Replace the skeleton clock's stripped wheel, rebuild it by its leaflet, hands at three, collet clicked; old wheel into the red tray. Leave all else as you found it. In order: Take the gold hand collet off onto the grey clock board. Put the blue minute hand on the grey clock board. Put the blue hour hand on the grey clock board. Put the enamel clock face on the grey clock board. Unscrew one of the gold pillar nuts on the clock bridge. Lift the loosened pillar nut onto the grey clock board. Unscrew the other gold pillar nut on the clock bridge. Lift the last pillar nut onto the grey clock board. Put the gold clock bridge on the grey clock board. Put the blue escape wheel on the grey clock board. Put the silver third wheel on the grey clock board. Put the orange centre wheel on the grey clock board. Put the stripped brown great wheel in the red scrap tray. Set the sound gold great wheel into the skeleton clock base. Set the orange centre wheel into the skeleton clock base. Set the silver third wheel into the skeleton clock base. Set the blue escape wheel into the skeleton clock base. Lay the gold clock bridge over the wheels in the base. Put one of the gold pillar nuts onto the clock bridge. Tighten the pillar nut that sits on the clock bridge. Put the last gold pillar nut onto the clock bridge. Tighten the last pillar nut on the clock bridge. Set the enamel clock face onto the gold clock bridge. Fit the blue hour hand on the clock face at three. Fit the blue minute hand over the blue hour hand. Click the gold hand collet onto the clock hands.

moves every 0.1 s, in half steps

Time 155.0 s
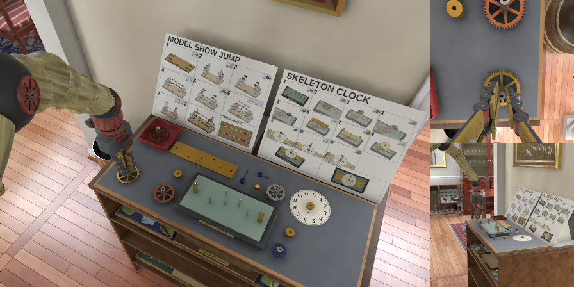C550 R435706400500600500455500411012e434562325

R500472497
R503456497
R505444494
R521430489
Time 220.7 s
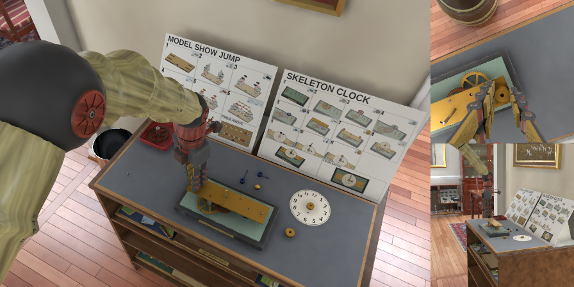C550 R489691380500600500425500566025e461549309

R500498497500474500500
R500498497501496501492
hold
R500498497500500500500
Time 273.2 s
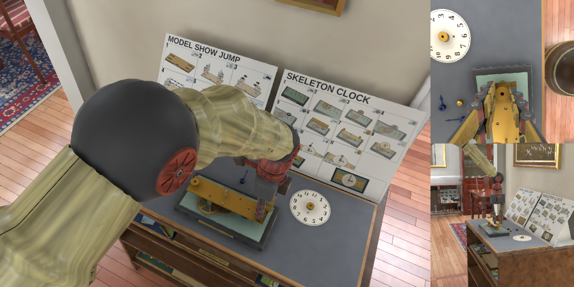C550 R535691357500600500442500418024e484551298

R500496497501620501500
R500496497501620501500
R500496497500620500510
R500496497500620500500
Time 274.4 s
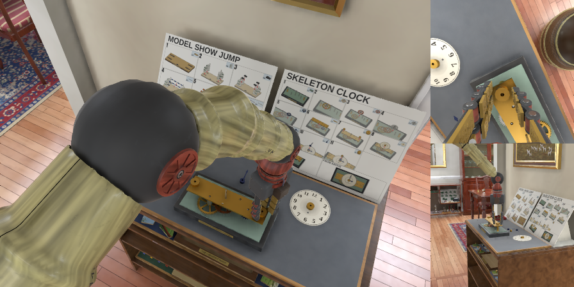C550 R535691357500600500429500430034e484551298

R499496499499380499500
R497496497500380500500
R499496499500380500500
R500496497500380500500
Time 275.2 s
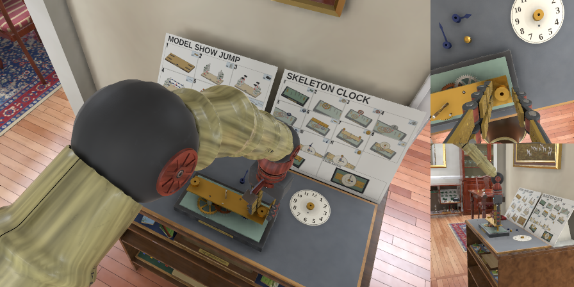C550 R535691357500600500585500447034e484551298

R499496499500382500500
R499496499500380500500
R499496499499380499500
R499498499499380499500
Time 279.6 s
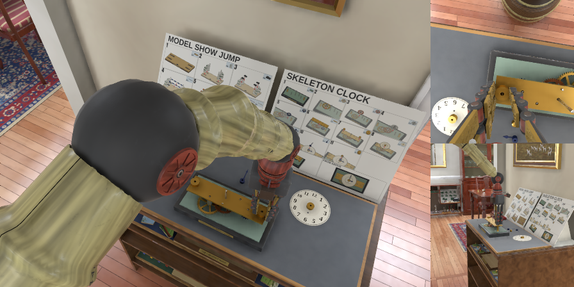C550 R535691357500600500406500535024e484551298

R500496497500526500500
hold
hold
R498496496501450499510
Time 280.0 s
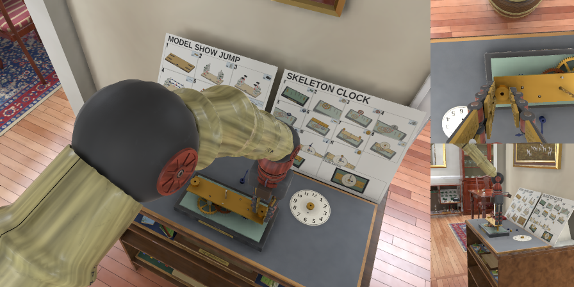C550 R535691357500600500411500546024e484551298

R498496496500400500500
R500496497499380499500
R500496497499378499500
R499496499499378499500
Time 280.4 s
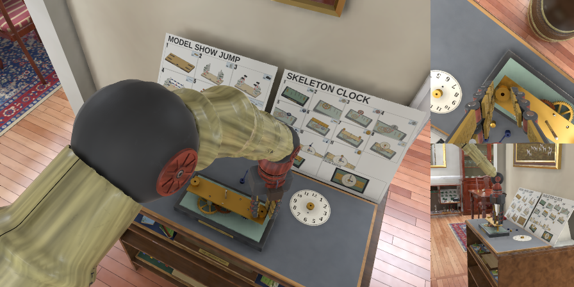C550 R535691357500600500405500468033e484551297

R499496499500378500500
R499496499500380500500
R499496499499380499500
R499498499499380499500
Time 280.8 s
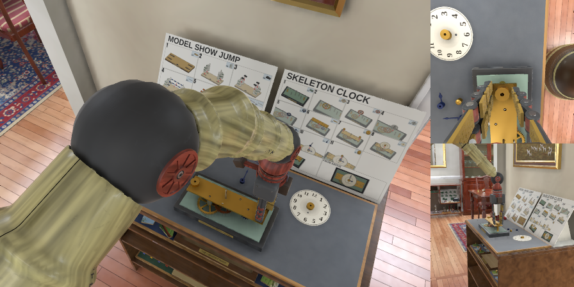C550 R535691357500600500467500406034e484551297

R499498499500380500482
R499496499500380500500
R499496499499380499500
R497496497499380499500
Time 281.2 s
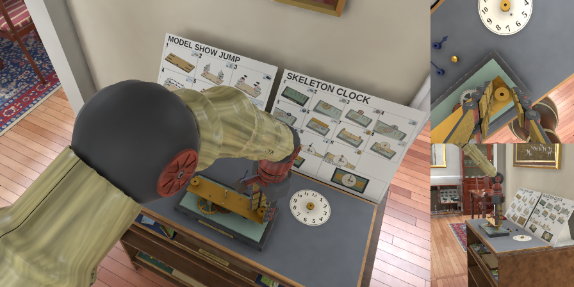C550 R535691357500600500553500415032e484551298

R499496499499390499500
R499496499500432500500
R500496497500474500500
hold
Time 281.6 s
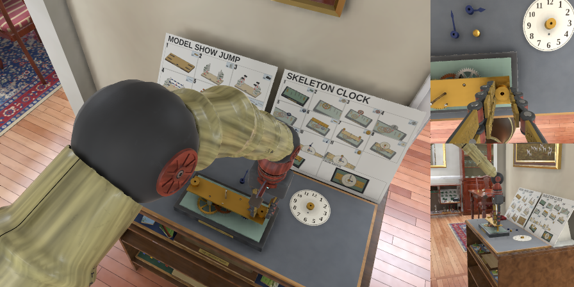C550 R535691357500600500589500454024e484551298

hold
R499496499500552500490
R499496499500600500500
R500496497500618500500
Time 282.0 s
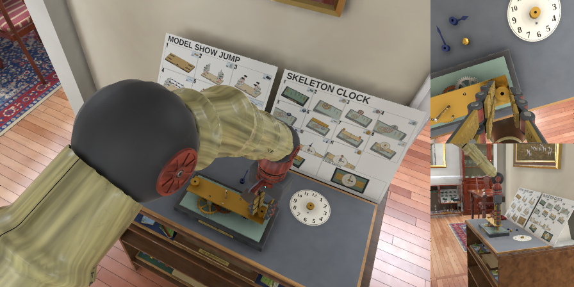C550 R535691357500600500574500433024e484551298

R500496497503620500500
R500496497503620500500
R500496497501614501500
R500496497500588500500
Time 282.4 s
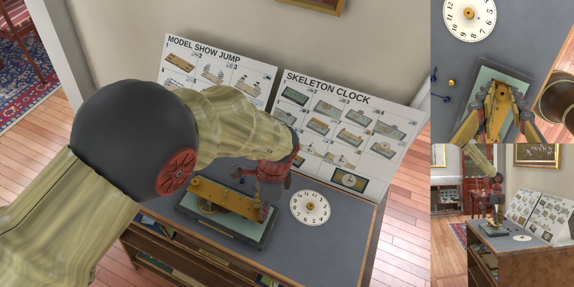C550 R535691357500600500486500401023e484551298

R500496497500468500500
hold
hold
hold
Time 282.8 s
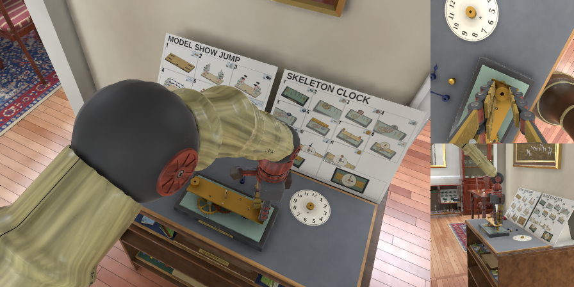C550 R535691357500600500499500400023e484551297

hold
R499496499499498499516
hold
R499486499
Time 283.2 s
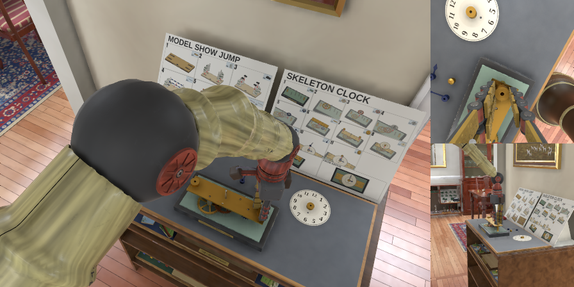C550 R535691357500600500500500400024e484551298

R500474497501500499511
R506460500501506499500
R514456505500512500500
R536470514499516501500
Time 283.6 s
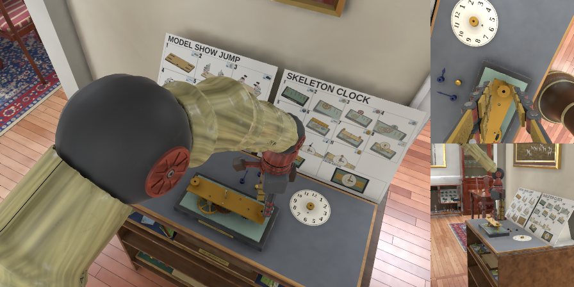C550 R537684358501600500495500400036e483548296

R559492522499518501500
R580510529500520500500
R590516533501520499500
R592516534501522499500
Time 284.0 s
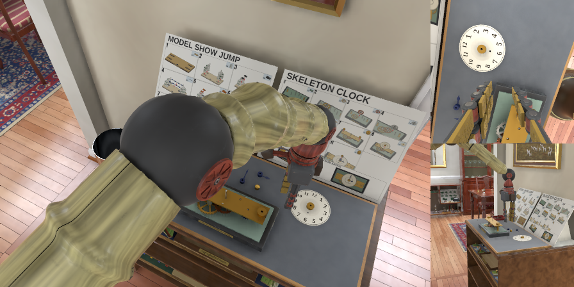C550 R555686365500600499479499402035e492557300

R590516533501524499500
R583528531501524499500
R572544526501524499500
R547558517501522499500
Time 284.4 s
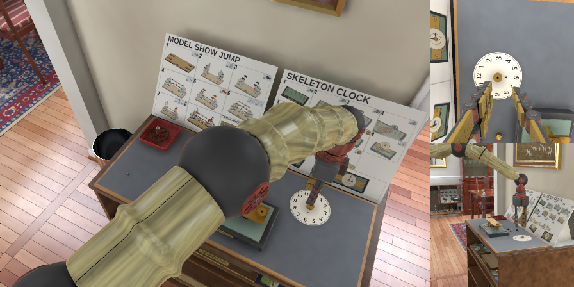C550 R573694372499600499462499408035e504574306

R523560508503518497500
R506544503501512496500
R499524499
R497508500501502499500
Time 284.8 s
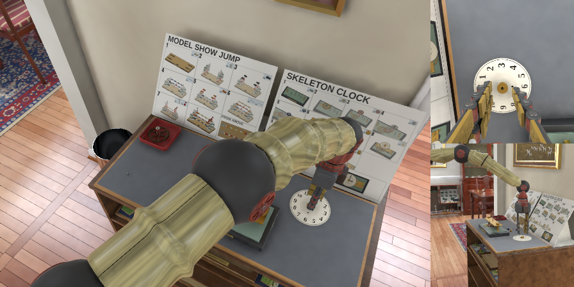C550 R575703372500600499455500411035e507583308

hold
hold
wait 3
R496494499
hold
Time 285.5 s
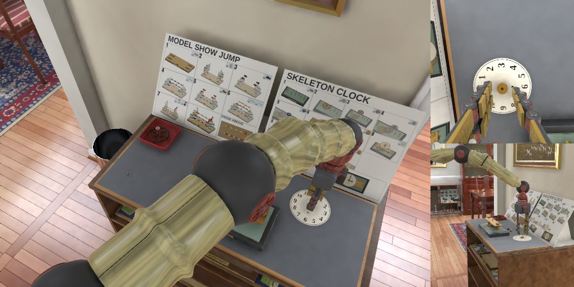C550 R575704372500600500455500411035e507583308

R496494499
hold
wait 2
R497502497
R497510497
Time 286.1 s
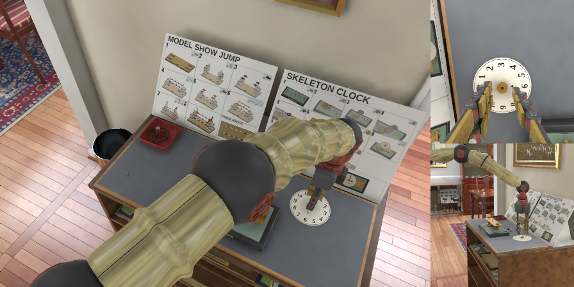C550 R575704372500600500455500411035e507583308

R497518497
R497522497
R497518497
R497508500
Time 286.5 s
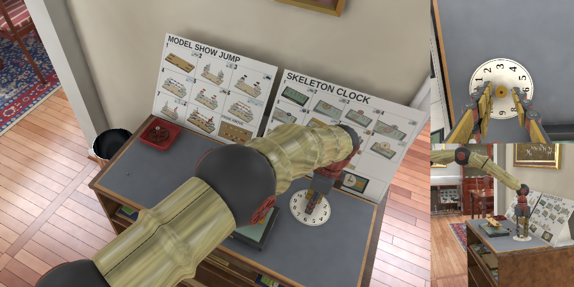C550 R575709372500600499455500411035e508586309

R497500500
hold
R497496497500500500477
hold
hold
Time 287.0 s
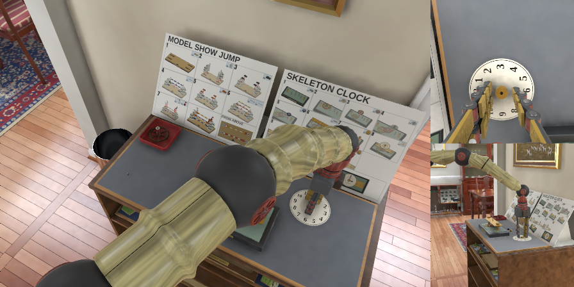C550 R575709372500600500455500411035e508587309

hold
hold
hold
hold
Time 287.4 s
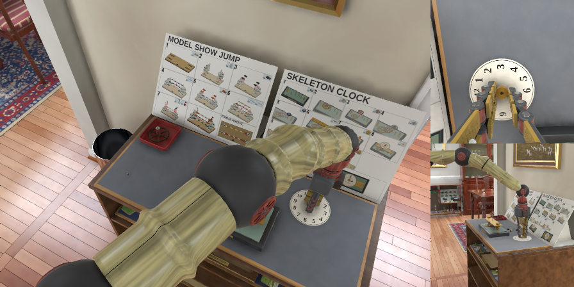C550 R575709372500600500455500411020e508587309

hold
hold
hold
R496496499501500499490
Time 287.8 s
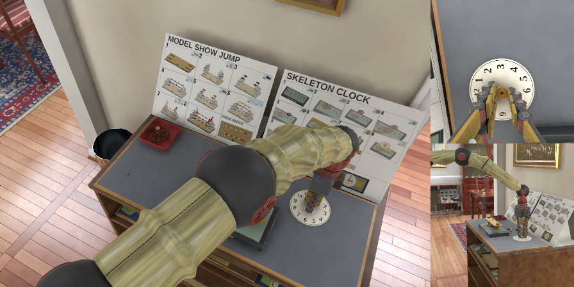C550 R575709372500600500455500411020e508587309

hold
hold
hold
hold
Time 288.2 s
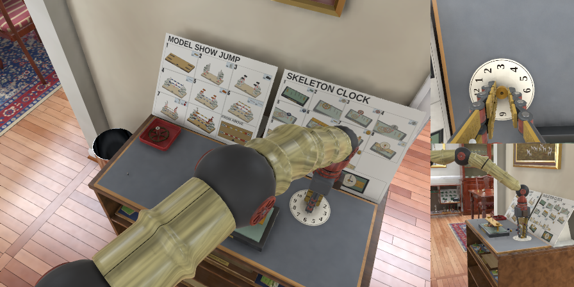C550 R575709372500600500455500411019e508586309

hold
hold
R499486499
R496470499
R491444497
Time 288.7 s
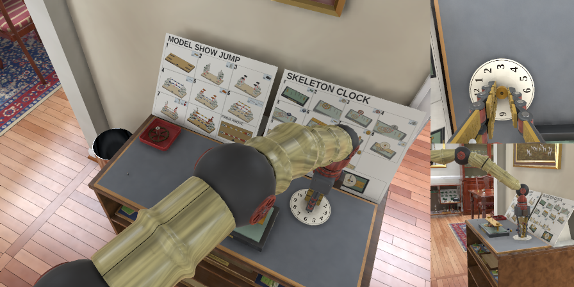C550 R575707372500600500455500411019e507585309

R480424498
R456416497
R432420496499500501500
R414434496
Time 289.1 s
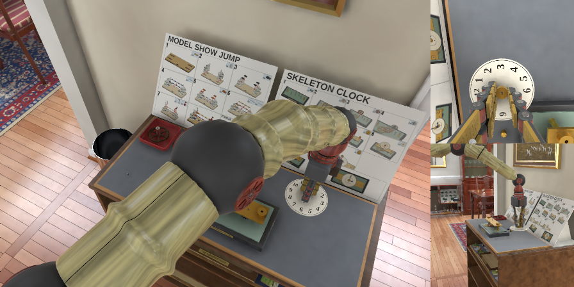C550 R566691372501600501455501411019e500570306

R404450494
R398462495
R397464496
R395462495
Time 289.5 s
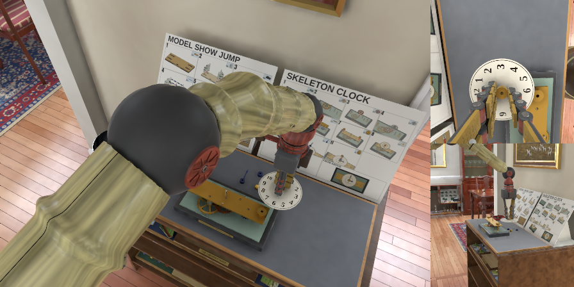C550 R548683371501600500455501411019e487555303

R395462495
R397462493
R399466493
R409470494
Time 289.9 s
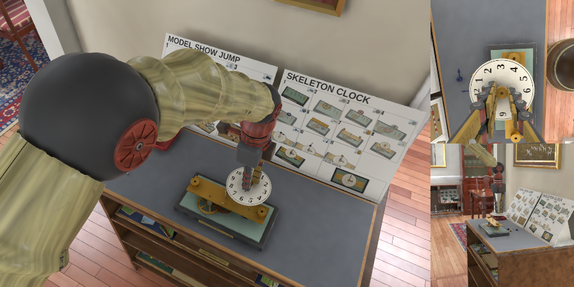C550 R523675370501600500455501411019e474544298

R423482497
R448506497
R472526498
R489532498
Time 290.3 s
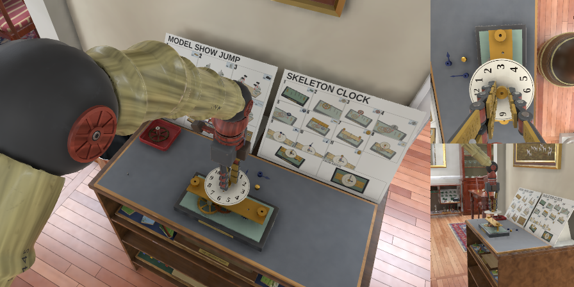C550 R511675369501600500455500411019e469542298

R499522499
R500508497
hold
hold
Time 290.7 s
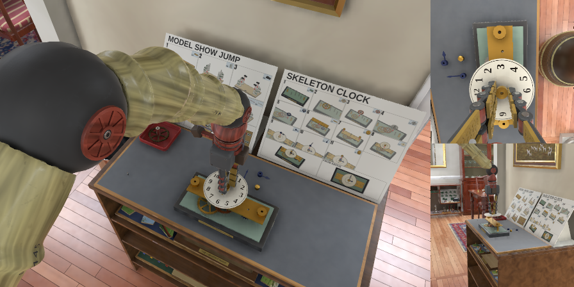C550 R511679369500600500455500411019e469543299

R500496497
hold
hold
R503498497
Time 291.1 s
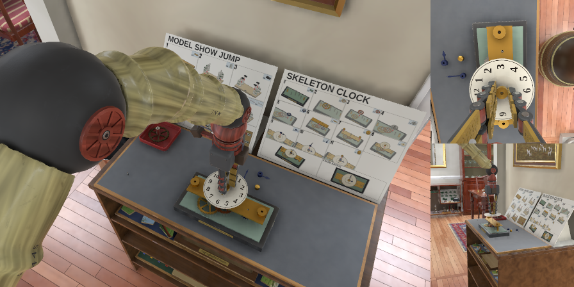C550 R511680369500600500455500411019e469543299

R506498497
hold
hold
hold
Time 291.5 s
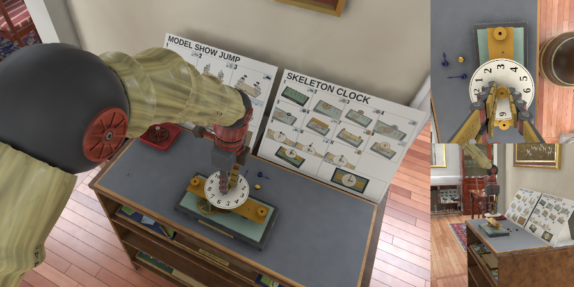C550 R511680369500600500455500411019e470543299

R497498497
R497500497501498501500
R498502496
R500504497
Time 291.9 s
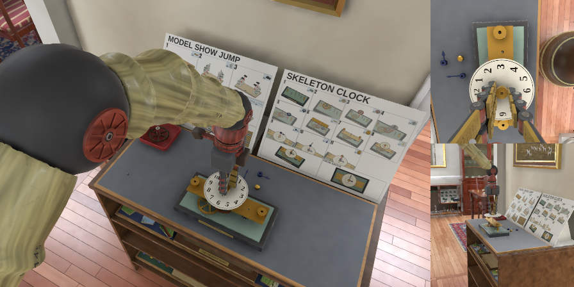C550 R511681369500600500456500410019e470543299

R500508497
R501508499
R500508497
R500508497
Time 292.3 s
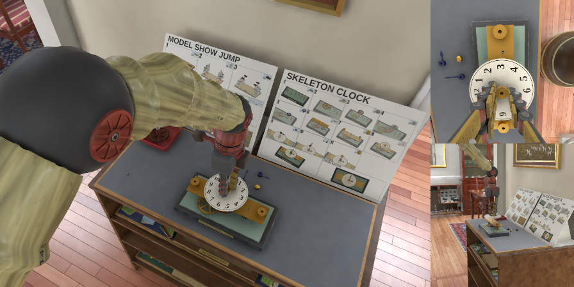C550 R511683369500600500455500410019e470545300

R500508497
R501508499
R500508497
R500508497
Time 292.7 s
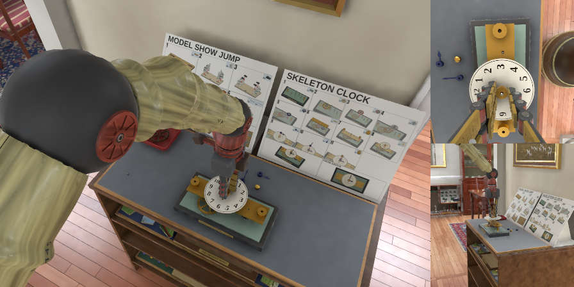C550 R511686369500600500455500410019e471546301

R500508497
R500508497
R500508497
R500506497
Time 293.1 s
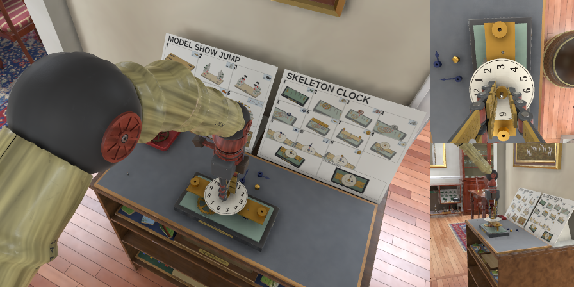C550 R511688369500600500455500410019e471547302

R500506497
R500508497
R500510497
R500508497
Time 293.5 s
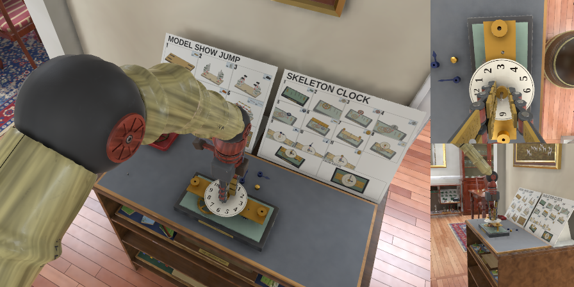C550 R511691369500600500455500410019e472548303

R500506497
hold
hold
R500498497500500500516
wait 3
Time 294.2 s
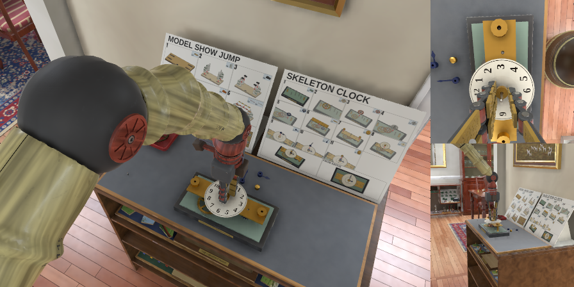C550 R511691369500600500455500410019e472549303

hold
hold
hold
hold
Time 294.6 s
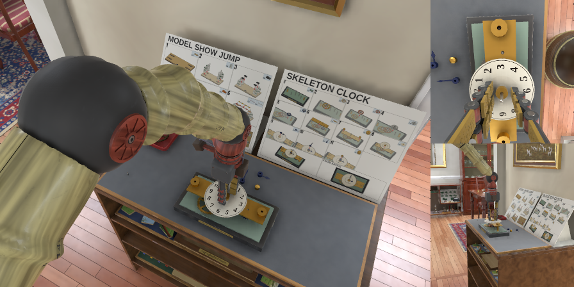C550 R511691369500600500455500410035e472549303

hold
hold
R499494499501500499494
R499484499
R500468497500500500500
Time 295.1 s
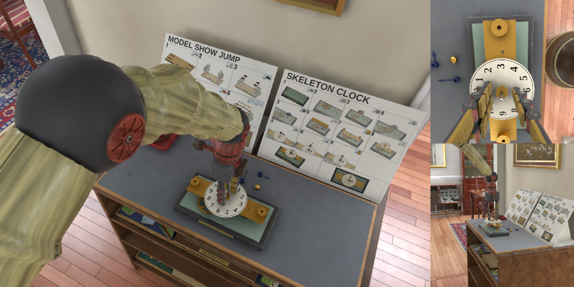C550 R511690369500600500456500410035e472548303

R501448499
R506440503
R513448512500498500500
R525470526
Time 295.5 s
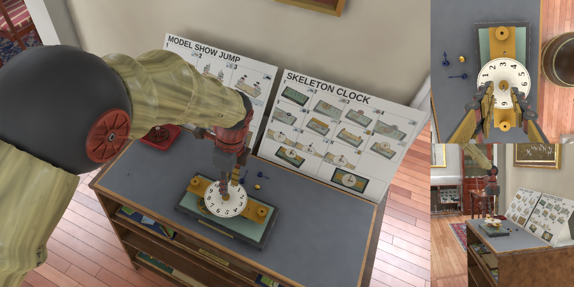C550 R512680370500600501456501410029e470544300

R541496544
R554514559
R561520566
R564522569
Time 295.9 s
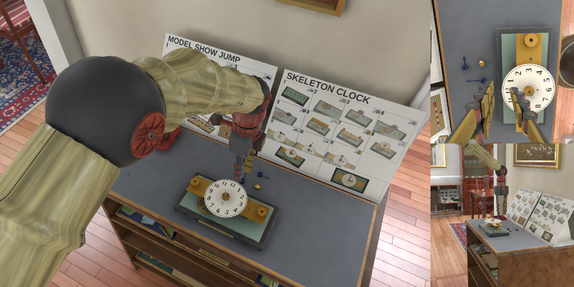C550 R523682383500600500456499410029e477553308

R564524569501498499500
R561532563
R553550555
R540564543
